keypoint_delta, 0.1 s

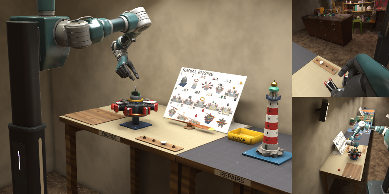R -55 380 2144, 62 73 -30, -43 0 -90, 21, tips 15 22 124, 14 71 126, 6 44 68, -10 40 61, -22 40 55. Base. Camera 1433, 0 22 98, 100 0 0

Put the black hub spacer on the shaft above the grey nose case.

R500496500498500496502500504t500500500i500500500m500500505r500501504l501500503
